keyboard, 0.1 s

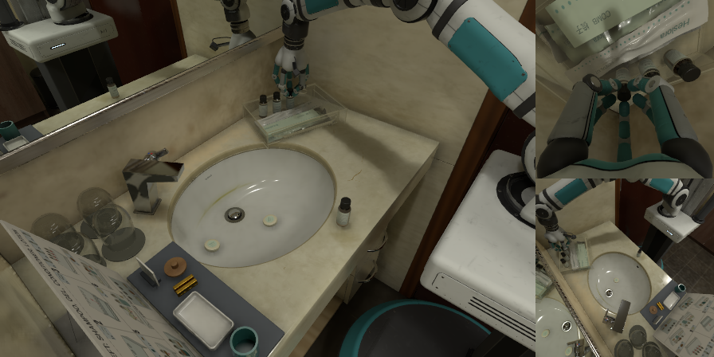R 53 537 1011, -6 99 11, -61 -12 78, 27, tips 0 -22 147, 20 -7 147, 12 17 146, -13 17 147, -21 -7 146. Base. Camera 1416, -2 68 74, 100 4 0

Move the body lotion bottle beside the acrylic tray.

> z2 middle -1 -1 0 ring 1 0 0 little 1 1 0
